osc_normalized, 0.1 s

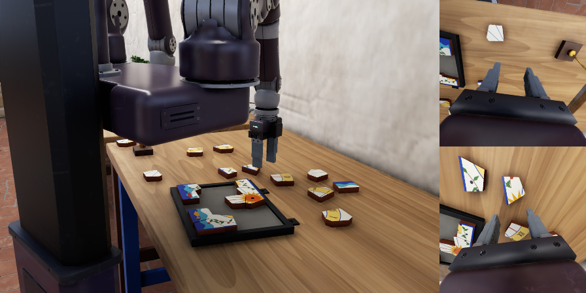R 465 37 50, -1 -1 -100, 100 7 -1, 58. L 296 278 145, 0 0 -100, 44 90 0, 52. Base. Camera -417 -674 431, 67 68 -29, 71 -70 1

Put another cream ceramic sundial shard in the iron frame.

[0.010, 0.069, -0.011, 0.003, -0.003, -0.007, -0.23, 0.000, 0.000, 0.000, 0.000, 0.000, 0.000, -0.10, 0.000, 0.000, 0.000]
